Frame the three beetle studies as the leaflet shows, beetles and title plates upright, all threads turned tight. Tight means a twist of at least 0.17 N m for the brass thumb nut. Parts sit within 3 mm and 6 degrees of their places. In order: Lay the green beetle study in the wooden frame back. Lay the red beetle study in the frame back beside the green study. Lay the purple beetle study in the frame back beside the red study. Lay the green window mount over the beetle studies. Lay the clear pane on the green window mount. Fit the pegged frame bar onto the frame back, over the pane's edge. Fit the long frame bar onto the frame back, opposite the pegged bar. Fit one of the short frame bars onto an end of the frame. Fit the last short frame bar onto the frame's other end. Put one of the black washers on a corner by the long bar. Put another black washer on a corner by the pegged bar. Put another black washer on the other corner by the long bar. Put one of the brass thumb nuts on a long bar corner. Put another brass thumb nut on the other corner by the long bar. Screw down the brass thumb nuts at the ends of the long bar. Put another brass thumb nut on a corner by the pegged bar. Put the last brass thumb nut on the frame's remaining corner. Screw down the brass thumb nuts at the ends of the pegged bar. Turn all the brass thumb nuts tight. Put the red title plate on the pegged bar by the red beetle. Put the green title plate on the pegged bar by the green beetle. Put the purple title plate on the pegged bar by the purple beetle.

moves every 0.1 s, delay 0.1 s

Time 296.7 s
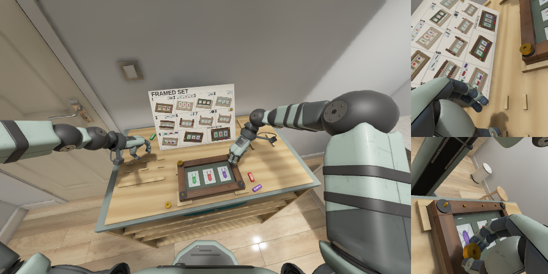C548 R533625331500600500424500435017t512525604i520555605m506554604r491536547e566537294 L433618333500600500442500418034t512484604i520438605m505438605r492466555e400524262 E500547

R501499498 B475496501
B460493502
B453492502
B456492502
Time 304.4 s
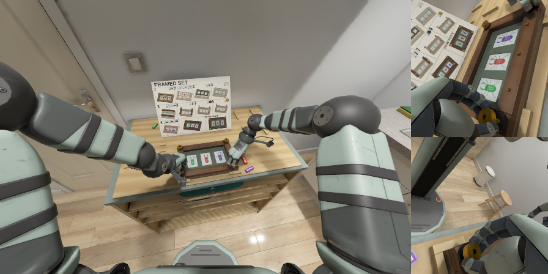C548 R532632331500600500424500435016t512525603i520555605m504553604r491536547e564541296 L474627320500600500467500406017t512477604i520448605m505446605r492465547e438517278 E500547

L498506498t501487496i499506498m500507497
L499504499t501486496i499507498
L500503501t501485496m500508497
L499504502i499507498
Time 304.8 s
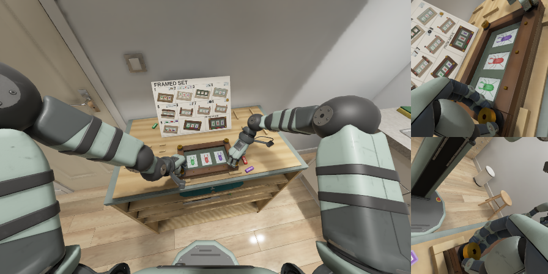C548 R533632331500600500424500435016t512525603i520554605m504553604r491536547e565541296 L474629320502600501467502406017t512476604i520448605m505446605r492464547e436519280 E500547

L499504501
L499503500
L499502500i499506498
L499502499
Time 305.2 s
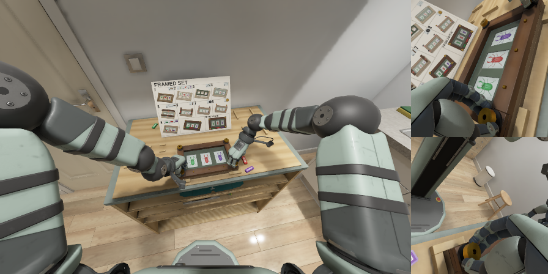C548 R532632331500600500424500435016t512525603i520554605m504553604r491536547e564541296 L474631320503600501467502406017t512477604i520448605m506447605r492464547e436521282 E500547

Lt501483495
Lt501482494i499507498
L499501500m499508497
hold
R499500499500501500500t500521492i497488496m501493497 Lt501481494i498507498
R499500499500507500500t500520493i497489496 L500500500499507501500t501480494
